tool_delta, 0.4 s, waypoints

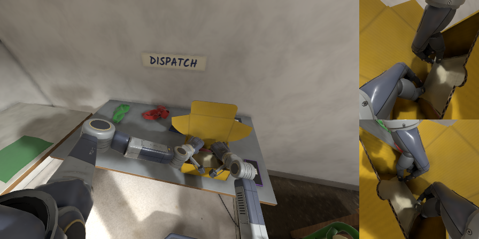R 191 623 408, 5 92 40, -36 -36 86, 0, tips 17 44 124, 16 59 125, 7 45 63, -10 43 56, -22 41 51. L 101 621 432, 11 92 38, -66 36 -66, 0, tips 16 -35 125, 18 -48 125, 7 -45 63, -10 -43 56, -22 -42 51. Base. Head 10 42. Camera 683, 0 67 74, 100 0 0

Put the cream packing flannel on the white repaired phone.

R499500503500500500500t498491501i500502499m500498505r500499504l501498504 L499499502500500500500t500502499i499491501m500501507r500502507l500501503 B500500500
